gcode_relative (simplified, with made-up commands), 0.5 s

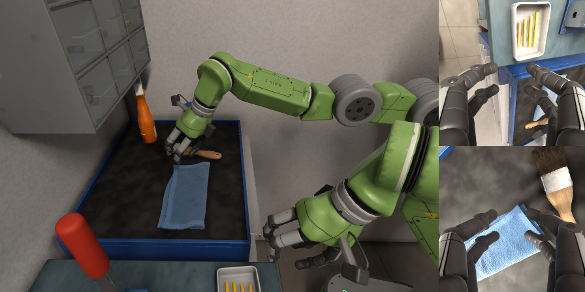R 785 -68 82, 43 5 -90, -32 -93 -21, 38, tips 18 -27 147, 18 27 147, -18 27 147, -18 -27 147. L 500 171 96, 41 0 -91, 89 19 40, 38, tips 18 27 147, 18 -27 147, -18 -27 146, -18 27 147. Camera 561 414 502, 18 -77 -61, -98 -22 -1

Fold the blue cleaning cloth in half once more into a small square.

T1 G91 G1 X-1.0 Y-6.5 Z-10.8 A-7.6 B-0.1 C17.8 S37.3
T2 G91 G1 X-0.7 Y0.1 Z0.0 A0.0 B0.0 C0.0 S37.8
